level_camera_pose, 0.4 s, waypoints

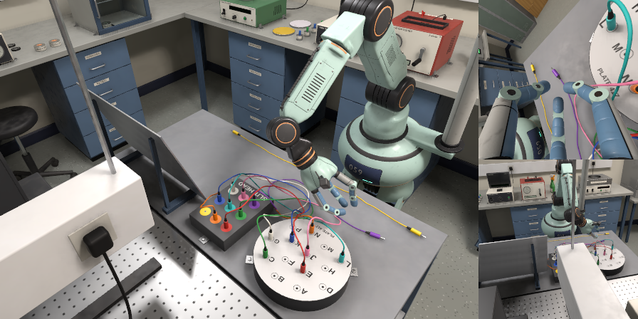R 244 666 623, 63 70 -33, -67 71 23, 23, tips 0 -23 146, 15 9 147, -15 9 146. Base. Camera 766, -3 63 78, 100 4 0
R561666406563570467433571523023t500500500i500500500m500500500 B500500500

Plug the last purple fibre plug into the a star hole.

R569679409575550456457587526023i500501500m500501500
